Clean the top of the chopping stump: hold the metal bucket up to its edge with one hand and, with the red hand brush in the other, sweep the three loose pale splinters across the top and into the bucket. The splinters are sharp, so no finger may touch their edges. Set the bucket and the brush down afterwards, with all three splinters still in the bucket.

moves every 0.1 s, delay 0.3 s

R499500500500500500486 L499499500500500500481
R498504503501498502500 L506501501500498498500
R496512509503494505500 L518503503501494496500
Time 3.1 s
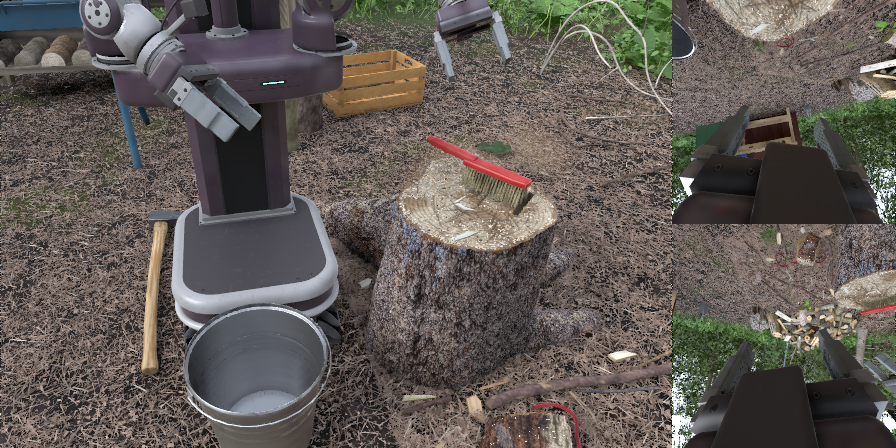C535 R468574417575559471516527595094e415476461 L568575485522568430595470501094e526473519

R494520515506491508500 L531506505502490493500
R492526519508488510500 L540509507503486491500
R489531521508486512500 L545512510505484491500
R485532522508485513500 L546514511506483492500
R481532521508486514500 L545515512507483493500
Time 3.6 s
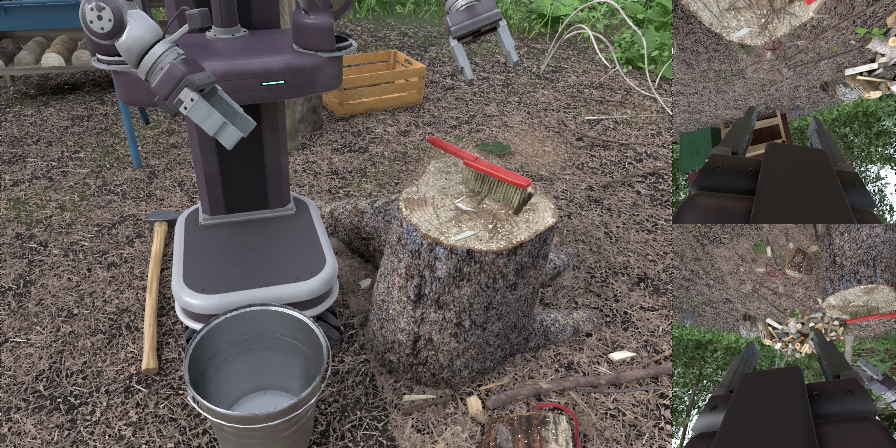C535 R466580421572567481505523597080e415477459 L577577486533567434593463510075e529474519

R478532520507486515500 L542517513509482494500
R475533518506486515500 L539520514510482497500
R472533517505486516500 L535522514510482499500
R468534515503485516500 L530523513511483502500
R465535513502485516500 L525524513511483504500
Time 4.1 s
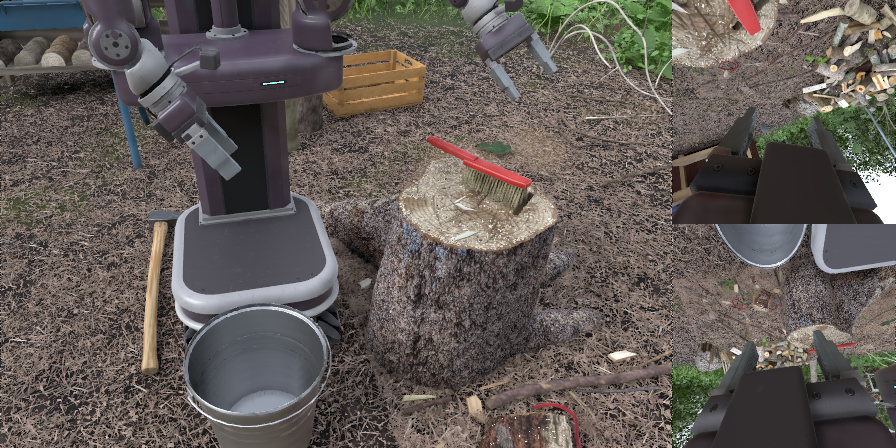C535 R456598433553584510473505596080e419483447 L602587492559569458581450531075e539484515

R469530509501487514500 L518521510509486506500
R476522504500490511500 L510515507507490505500
R481517502499492508500 L507510505505493505500
R482516502498494507500 L505509504505494504500
R482517502498493507500 L504509504505494504500
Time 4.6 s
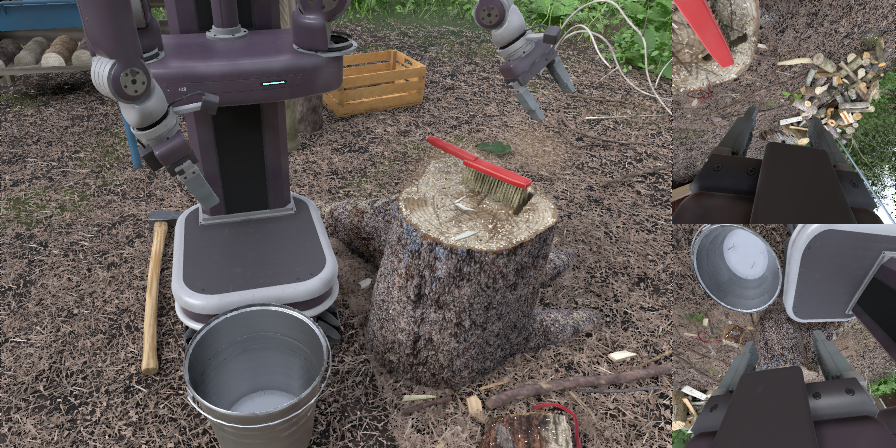C535 R441614439527593524452492587080e422492438 L614598497561578485575449542075e545492508

R474524500497490510500 L502513504506492507500
R466533497495486513500 L501517506508489511500
R463539493491483514500 L501519507509489513500e513522490
R465542489489482513500 L500517506510490514500e524510489
R469541486486483511500 L497516505509491514500
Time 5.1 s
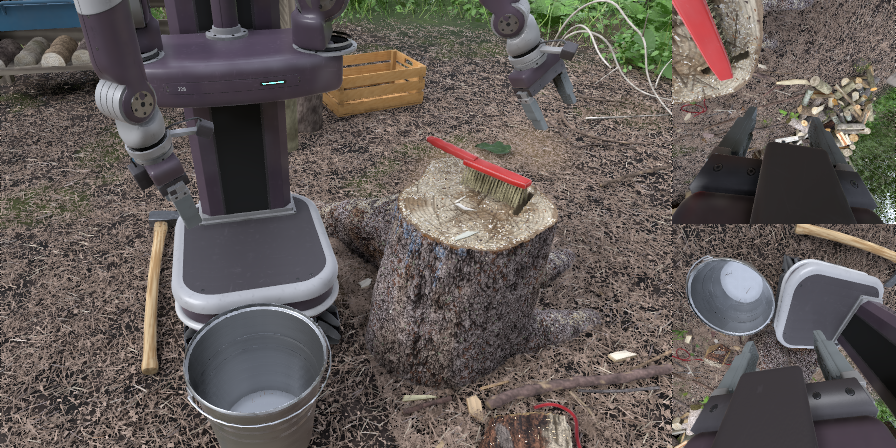C535 R429626439507597522440487579080e424500431 L616605499551586501575454547075e534510506

R473540484485483509500 L495515504508491514500
R480538482483484507500 L492514503508492515500
R486537482482485504500 L491514503508493516500
R493535483481486501500 L489513502508493516500
R497532485481487499500 L488511502508493516500
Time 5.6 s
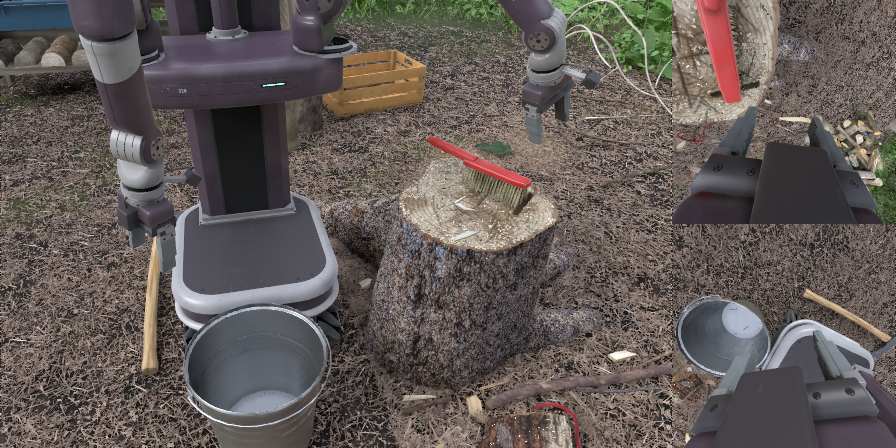C535 R414648432486599498420490560080e425521426 L614614502526594522577466553075e546517500

R502529487481488497500 L487510501508494516500
R505526489481490496500 L487510501507495516500
R507524492481491495500 L486509500507495516500
R508522494481491494500 L485507501508494516500
R509520496481492492500 L485507501508495516500
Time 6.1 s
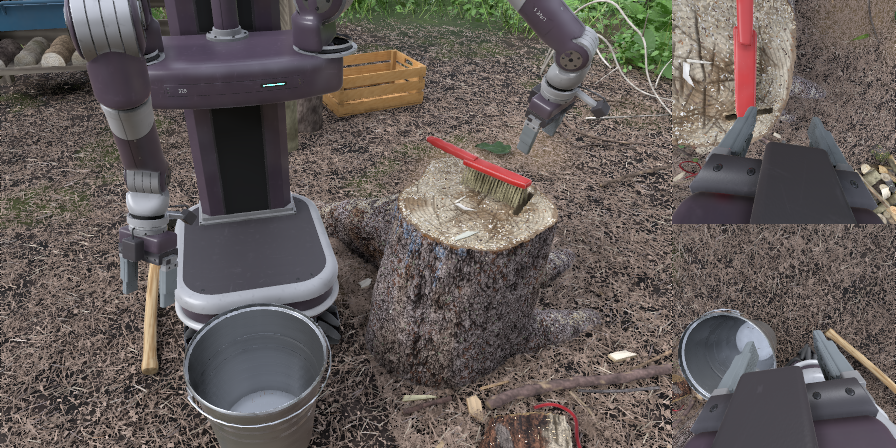C535 R414665424492593464409508541080e425544427 L609620502495593537579480558075e557527495

R510518498481493492500 L485506501508495516500
R510516501481494492500 L486505500508496516500
R509514503482495492500 L486504500508496516500
R507511503485496492500 L488503500507497513500
R505507502489497494500 L491502500505497509500
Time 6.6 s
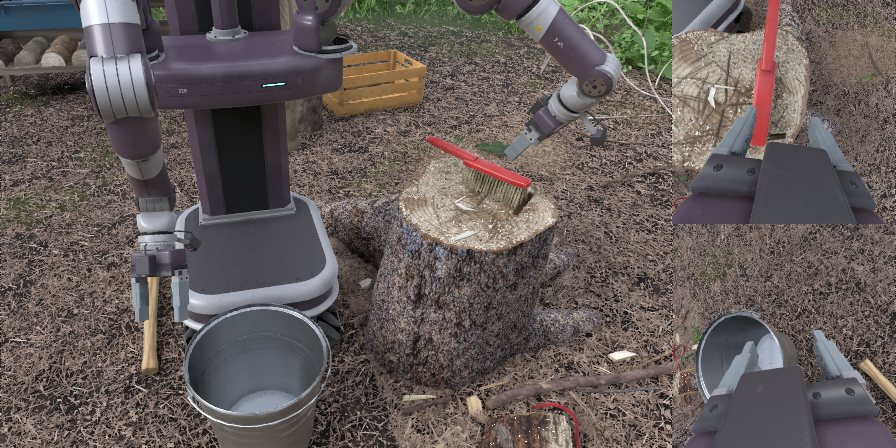C535 R419675423508576436407529523080e423567433 L602624503466581549577494564075e565541491

R502503502494498497500 L495500500503498505500
hold
hold
hold
hold
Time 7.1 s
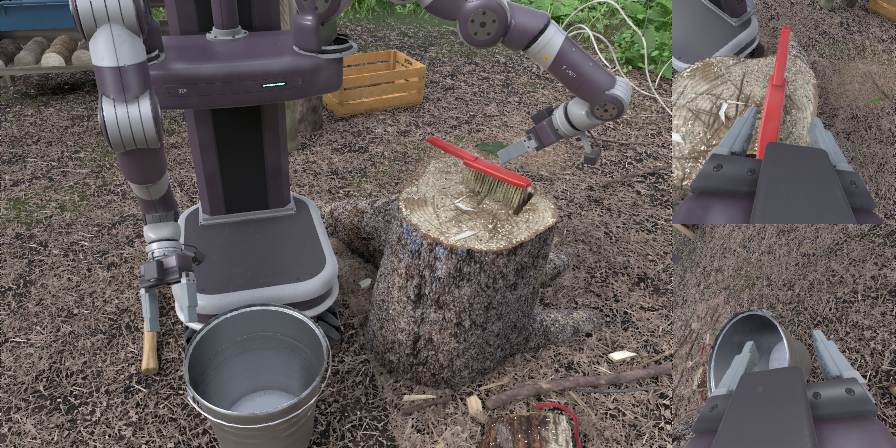C535 R421679424517564425409539513080e420579439 L598625502453570553575500567075e568552489

hold
hold
L499498501
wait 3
R505510498 L492505495
R510521496 L486512492
R514530494 L483522498
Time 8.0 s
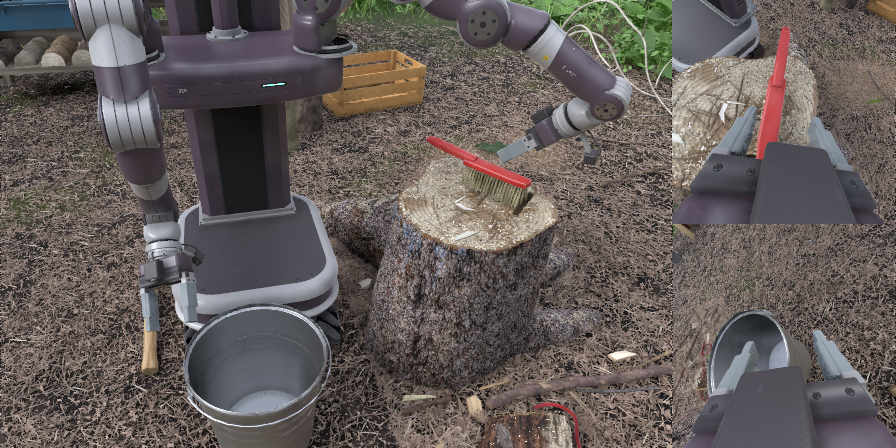C535 R421679424517564425409539513080e420579439 L598625502453570553575500567075e568552489

R515533494 L484527506
R513529494 L487526510
R510523495 L491521509
R507518496 L493516508
R506514497 L494512506
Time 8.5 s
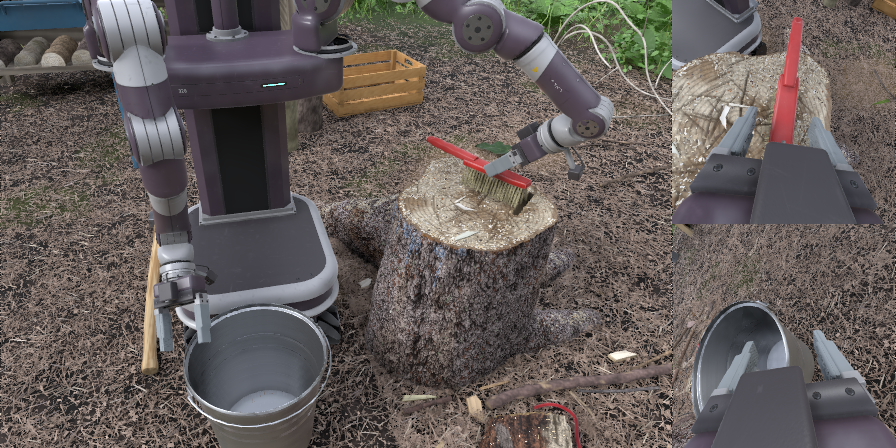C535 R428693421517564425409539513080e427590446 L591636503453570553575500567075e566555489

R503507498 L496506504
hold
hold
L500499500
hold
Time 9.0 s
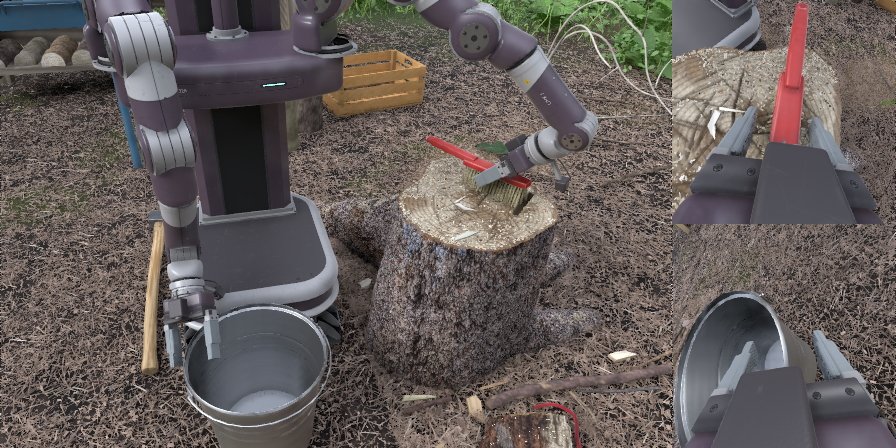C535 R430699419517564425409539513080e428595449 L589641505453570553575500567075e565558490

hold
R500500500500500500460 L499498500500500500460
R500500500500500500460 L499498500500500500460
R500499500500500499460 L499499500500500500460
R500499500500500499460 L500499501500500500490
L500499501499500500490
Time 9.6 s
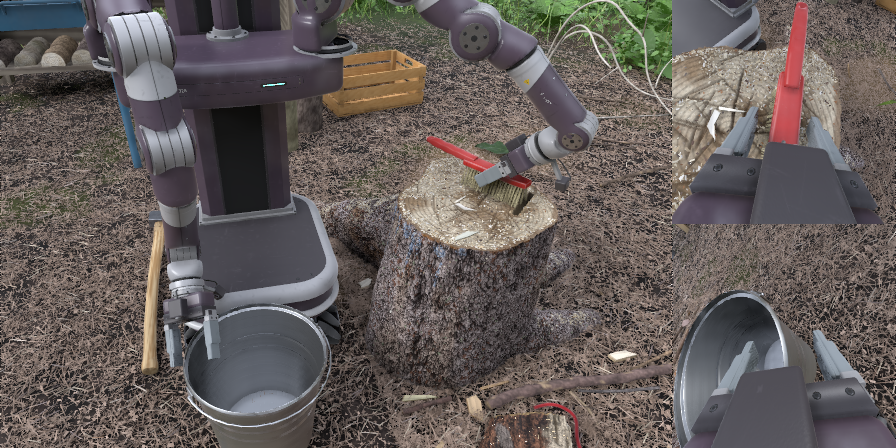C535 R430699419517564425409539513066e428594449 L589642505453570553575500567055e565558490

R501499501 L499499500499500500490
R501497500499500500500 L499497500
R509490499500500503500 L499487500500500499500
R519481498500500507500 L500477501500501499500
R530474496500499510500 L499477502500506500500
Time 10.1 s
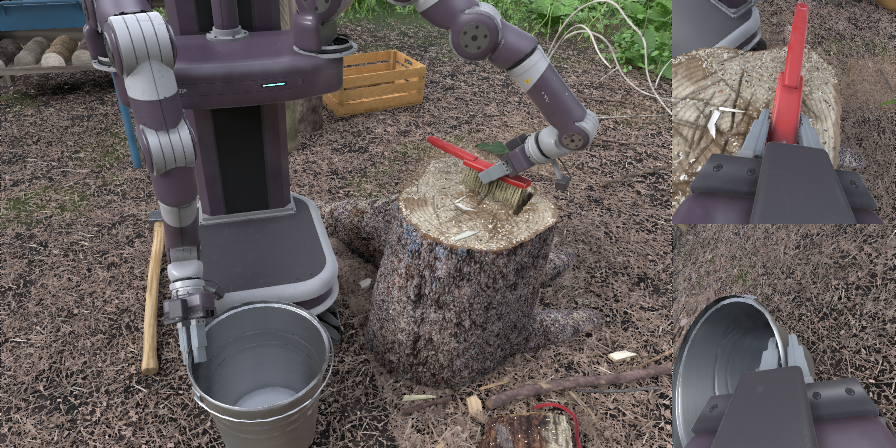C535 R430700419517565426409538513014e428594449 L589641505452570553575501567040e565558490

R535472496501499512500 L498485503501512501500e492485495
R538472495501499513500 L497492504501515500500
R536472495501499513500 L497497503500516500500
R527472497501499513500 L496499504500516500500
R519469498501499512500 L498499503500516500500
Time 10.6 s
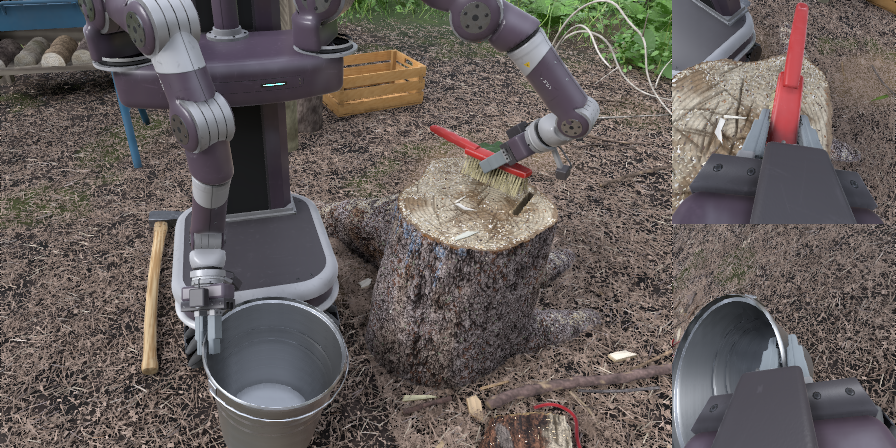C535 R439691418504569427403520515014e446583452 L588634506458571557580500560040e563549489

R515461497500498511500 L498498503500515500500
R519455493500495509500 L497499503500515500500
R527459485499489505500 L497499503501516500500
R534469479499484500500 L497499503501516500500
R538473477499481498500 L497499502500516500500
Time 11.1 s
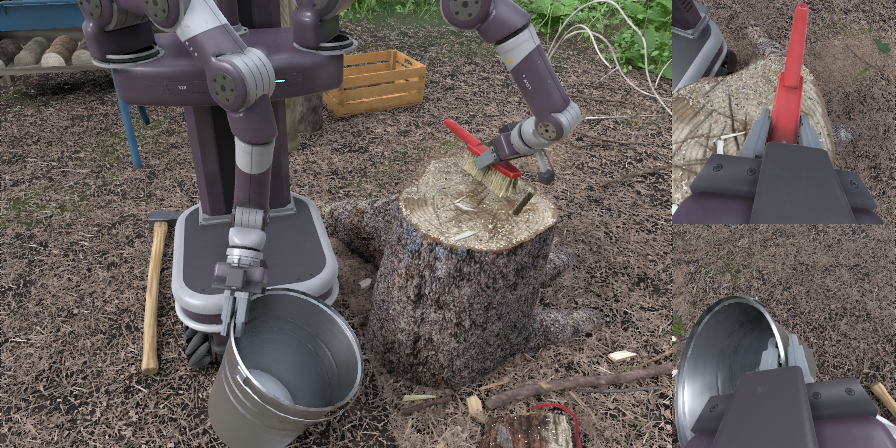C535 R452674416485570430401490511015e464561456 L588634508477571567595500532040e557541486

R540473479498481497500 L497499502500516500500
R541473481498482498500 L498499502500515500500
R541474482499482498500 L498498502500515500500
R542474484500481498500 L497498502500515500500
R543474486499481497500 L497499502500516499500
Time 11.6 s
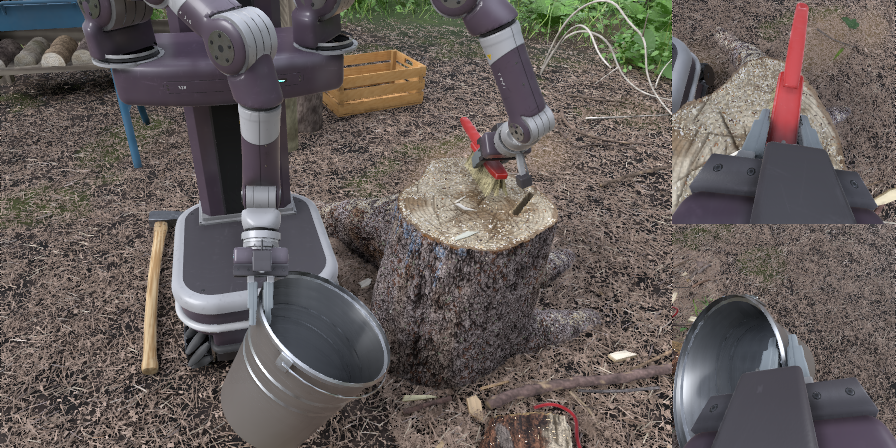C535 R471660405506570429403487480014e463549450 L586635509498571571600500503040e552536485

R544474488499482497500 L498499502500516499500
R545473489499482497500 L498499502500516500500
R545473491500481498500 L497498502501515500500e486498504
R545473494500481498500 L497498502501515500500
R546473496500482497500 L497499502500515500500
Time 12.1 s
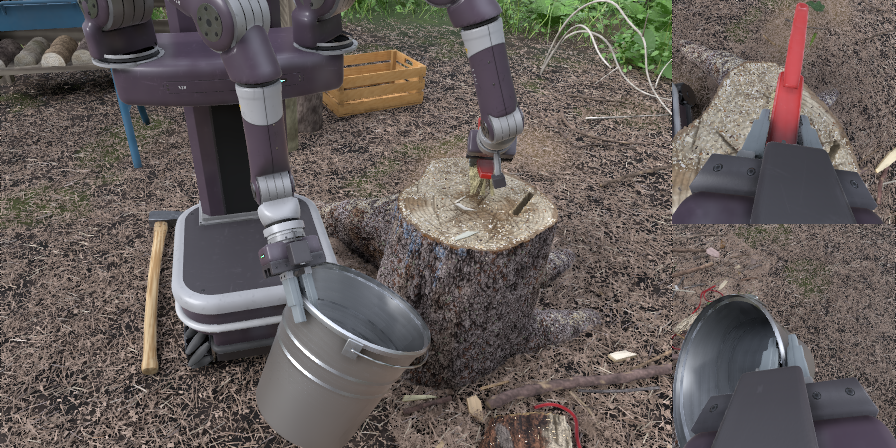C535 R491650398528570434414487450014e462541447 L586635510516571569597500477040e547533485

R544473497500483497500e499494499 L497499501500516500500e493494503
R536477498500486497500 L497499501500516499500
R525482499500490497500 L497498501500515499500
R513490501500495497500 L497499501500515500500
L497499501501516500500
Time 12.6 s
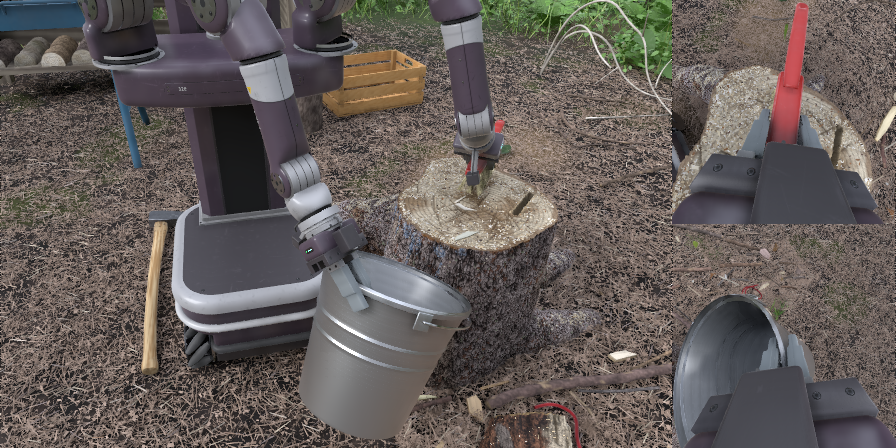C535 R516637394550570450439487422014e461534445 L585636510537571560585500448040e540530488

Re504499497 L497499501501516500500
L496498501500515499500
L496498501500515499500
R500496501502500498500 L496499500500516500500
L497499500500516500500
